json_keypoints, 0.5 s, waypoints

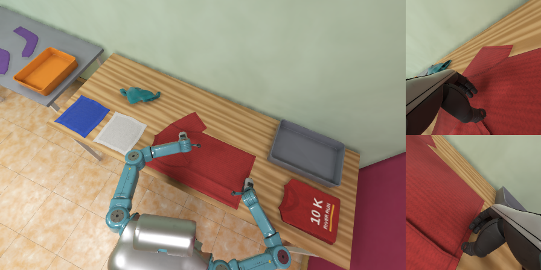R 571 -256 33, 0 0 -100, 100 2 0, 33, tips 16 22 124, 21 71 125, 4 71 126. L 663 222 36, 0 0 -100, -75 -66 0, 39, tips 15 -19 125, 21 -73 125, 4 -73 125. Base. Camera 174 -46 1296, 43 13 -90, 44 -90 8
{"right": {"points": [571.1, -255.5, 152.7, 544.6, -256.1, 32.6, 598.0, -254.9, 32.7], "thumb": [15.6, 22.4, 124.3], "index": [20.9, 70.8, 125.2], "middle": [4.2, 71.0, 125.6]}, "left": {"points": [663.1, 222.1, 156.3, 640.8, 202.5, 36.2, 685.6, 241.5, 36.3], "thumb": [15.1, -18.9, 124.6], "index": [20.8, -73.2, 125.4], "middle": [4.0, -73.3, 125.4]}, "base": [0.0, 0.0, 0.000]}

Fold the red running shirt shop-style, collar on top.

{"right": {"points": [592.6, -250.2, 179.3, 566.0, -250.8, 59.3, 619.2, -249.7, 59.3], "thumb": [15.4, 22.6, 124.3], "index": [21.0, 70.7, 125.2], "middle": [4.2, 70.9, 125.6]}, "left": {"points": [692.6, 237.5, 182.5, 668.0, 227.2, 62.5, 716.6, 247.9, 62.4], "thumb": [15.2, -22.9, 124.7], "index": [20.8, -71.4, 125.2], "middle": [4.1, -70.5, 125.4]}, "base": [0.2, 0.0, 0.000]}
